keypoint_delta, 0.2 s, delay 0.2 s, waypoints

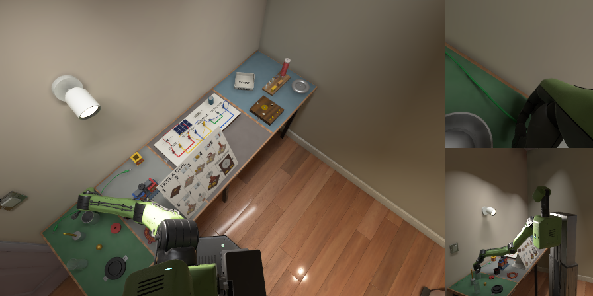R -655 1220 273, 9 99 -8, -70 12 71, 0, tips 17 41 105, 20 49 107, 7 45 63, -10 43 56. Base. Camera 1238, 1 90 44, 100 -1 0

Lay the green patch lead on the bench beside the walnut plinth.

R499441494500497491504499493t504519488i504483487m500500500r500500500 B499500500
